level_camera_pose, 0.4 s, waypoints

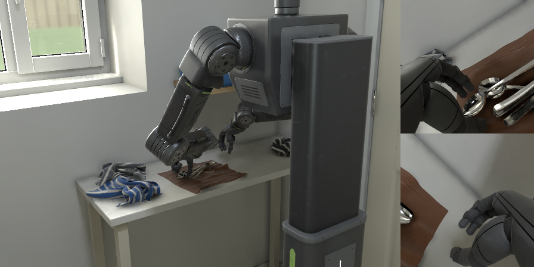R 88 558 1635, -4 100 6, -53 -7 84, 25, tips 13 20 104, 20 58 105, 5 58 105, -8 34 55, -18 33 50. L -85 595 1494, -10 99 13, 80 16 -58, 38, tips 13 -14 105, 20 -64 105, 5 -64 105, -8 -34 55, -18 -33 50. Base. Camera 1420, -1 29 96, 100 3 0
R522639659496600506447493584025t500500500i500500500m500500500r500500500l500500500 L479649623490599513580516442038t500500500i500500500m500500500r500500500l500500500 B500500500

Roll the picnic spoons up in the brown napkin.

Rm499500500 L479651623490599514580516442038r500500499l500500499
